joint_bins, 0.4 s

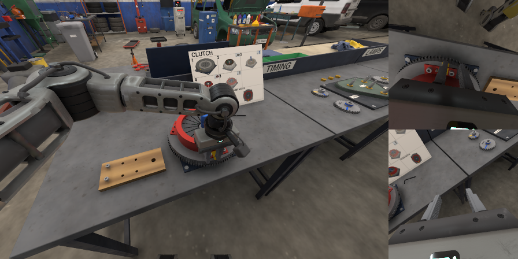R joints 96 123 -83 120 -89 52 3, 343 -531 229, 76 -7 -64, -9 -100 0, 60. L joints 90 5 -96 94 -90 84 -73, 369 -59 73, 0 0 -100, -31 95 0, 26. Torso joints 422. Base. Head 0 44. Camera 122 0 438, 72 0 -70, 0 -100 0

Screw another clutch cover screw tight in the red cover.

128 128 128 128 128 128 128 138 128 131 128 122 129 129 117 45 128 128 128 128 128 128
